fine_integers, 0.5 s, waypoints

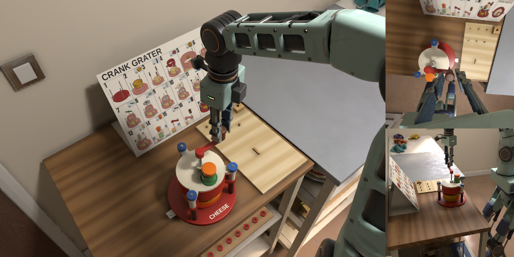R 441 -72 260, 0 0 -100, 35 -94 0, 35. Base. Camera 48 268 889, 54 -35 -77, -59 -81 -5
44119,-7214,26012,30904,5567,-37,3476,0,0,0

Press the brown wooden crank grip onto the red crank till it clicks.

44137,-7150,32171,30935,5491,2,5187,-3,-16,-1
